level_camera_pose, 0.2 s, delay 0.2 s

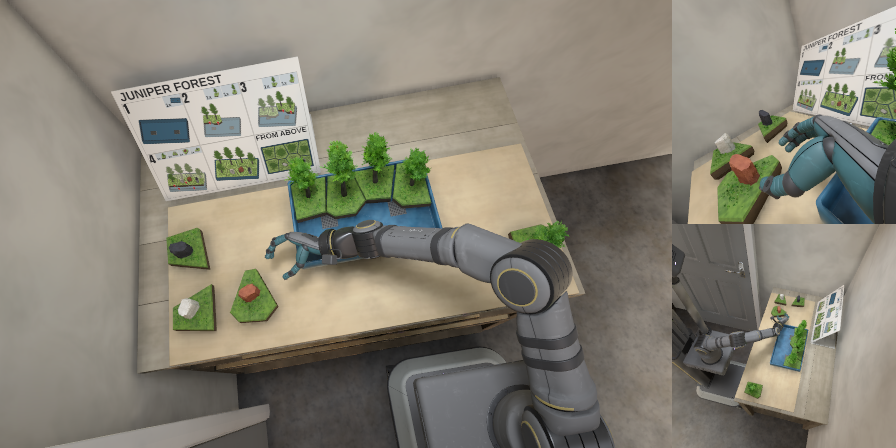R -188 848 241, -68 48 -56, -63 0 77, 47, tips 12 9 104, 18 69 105, 3 69 105. Base. Camera 961, -7 93 36, 100 7 0
R453712310432548444437500577047t500500500i500500500m500500500 B500500500

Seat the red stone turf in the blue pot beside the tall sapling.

R441714304442550435426501567047t500499500i500501500
